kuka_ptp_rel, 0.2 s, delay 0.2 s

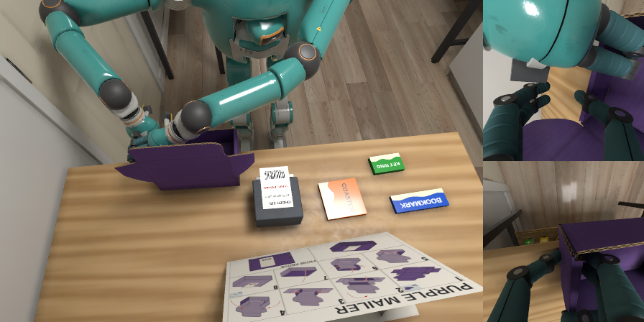R joints 81 93 -59 113 94 -64 -51, 503 -311 28, 20 20 -96, -5 98 19, 5, tips 0 -10 144, 12 12 146, -12 12 146. L joints 112 3 -59 44 93 -50 -28, 559 -329 104, 8 -75 -65, -7 65 -76, 36, tips 0 25 144, 12 -28 146, -12 -28 147. Torso joints 379. Base. Camera 921 -18 789, -45 -6 -89, 1 100 -8

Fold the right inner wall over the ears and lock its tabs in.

R: PTP_REL {A1 0.05, A2 0.01, A3 0.05, A4 -0.14, A5 0.13, A6 -0.05, A7 -0.16}
R: GRIP(0.6)
L: PTP_REL {A1 -0.65, A2 0.15, A3 -1.01, A4 -0.10, A5 0.75, A6 0.89, A7 -0.78}
L: GRIP(43.0)
L: SET_thumb({thumb_x 0.0, thumb_y 2.8, thumb_z 0.4})
